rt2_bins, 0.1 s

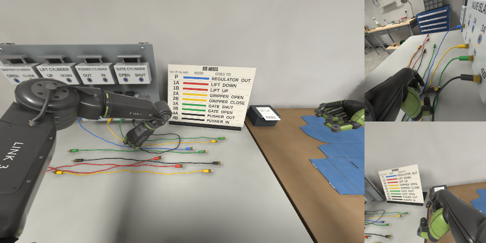R 408 -436 1081, 15 77 -62, 98 -18 1, 15, tips 17 26 106, 17 69 108, 6 43 74, -10 40 66, -22 39 59. L 516 201 879, 31 21 -93, 58 -82 1, 15, tips 17 -25 107, 17 -68 108, 6 -44 74, -10 -40 66, -21 -39 60. Base. Camera 106 -4 1342, 76 -1 -65, -2 -100 0

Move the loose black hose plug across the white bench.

0 128 128 128 128 128 128 213 128 128 128 128 128 128 128 128 128 128 128 128 128 128 128 129 130 127 128 128 128 214 128 128 128 128 128 128 128 128 128 128 128 128 128 128 128 128 128 128
